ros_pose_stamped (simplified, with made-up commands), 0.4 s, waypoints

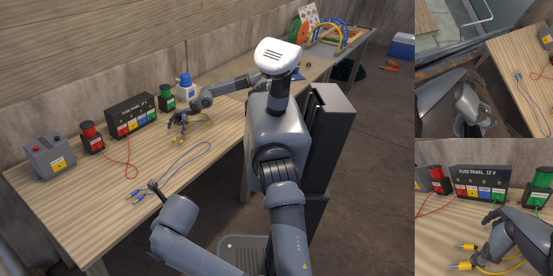R 448 -402 52, 30 51 -81, 79 -61 -8, 49, tips 17 2 124, 28 91 125, 6 44 75, -13 40 67. L 363 265 240, -12 -84 -52, -57 -37 73, 48, tips 17 -2 124, 28 -90 125, 6 -44 75, -13 -40 66. Base. Camera 238 755 898, 3 -79 -61, -100 -4 0
right_pose: {position: {x: 0.4484, y: -0.4022, z: 0.0521}, orientation: {x: -0.857, y: -0.409, z: -0.259, w: 0.173}}
right_gripper: {position: 0.0488}
right_thumb: {thumb_x: 0.0168, thumb_y: 0.0021, thumb_z: 0.1236}
right_index: {index_x: 0.0276, index_y: 0.0907, index_z: 0.1254}
right_middle: {middle_x: 0.0056, middle_y: 0.0441, middle_z: 0.0748}
right_ring: {ring_x: -0.0131, ring_y: 0.0401, ring_z: 0.0668}
left_pose: {position: {x: 0.3634, y: 0.2653, z: 0.2404}, orientation: {x: 0.823, y: -0.289, z: 0.096, w: 0.480}}
left_gripper: {position: 0.0484}
left_thumb: {thumb_x: 0.0171, thumb_y: -0.0022, thumb_z: 0.1239}
left_index: {index_x: 0.0276, index_y: -0.0904, index_z: 0.1246}
left_middle: {middle_x: 0.0056, middle_y: -0.0439, middle_z: 0.0752}
left_ring: {ring_x: -0.0131, ring_y: -0.0400, ring_z: 0.0664}
base: {forward: 0.0000, left: 0.0000, turn_left: 0.000}

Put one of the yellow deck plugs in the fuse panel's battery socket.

right_pose: {position: {x: 0.4742, y: -0.3866, z: 0.0279}, orientation: {x: -0.879, y: -0.425, z: -0.186, w: 0.109}}
right_gripper: {position: 0.0484}
right_thumb: {thumb_x: 0.0169, thumb_y: 0.0020, thumb_z: 0.1235}
right_index: {index_x: 0.0272, index_y: 0.0907, index_z: 0.1254}
right_middle: {middle_x: 0.0056, middle_y: 0.0441, middle_z: 0.0747}
right_ring: {ring_x: -0.0131, ring_y: 0.0401, ring_z: 0.0669}
left_pose: {position: {x: 0.3635, y: 0.2653, z: 0.2404}, orientation: {x: 0.823, y: -0.289, z: 0.096, w: 0.480}}
left_gripper: {position: 0.0486}
left_thumb: {thumb_x: 0.0175, thumb_y: -0.0030, thumb_z: 0.1236}
left_index: {index_x: 0.0272, index_y: -0.0906, index_z: 0.1246}
left_middle: {middle_x: 0.0056, middle_y: -0.0436, middle_z: 0.0754}
left_ring: {ring_x: -0.0132, ring_y: -0.0400, ring_z: 0.0661}
